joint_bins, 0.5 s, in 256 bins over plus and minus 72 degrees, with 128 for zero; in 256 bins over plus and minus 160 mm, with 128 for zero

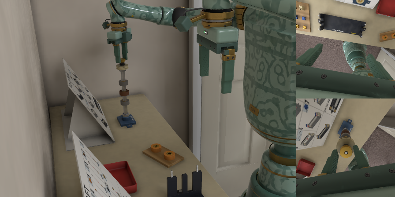R joints 83 55 -62 75 128 -133 -70, 529 -430 295, -1 0 -100, -70 -71 1, 38. L joints 123 57 -94 108 156 -128 100, 421 278 419, 1 -1 -100, 1 -100 1, 110. Torso joints 366. Base. Camera 722 959 671, -20 -91 -37, -97 23 -4

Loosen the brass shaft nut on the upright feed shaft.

139 130 109 127 129 139 220 88 128 128 128 128 128 128 128 255 128 128 128 128
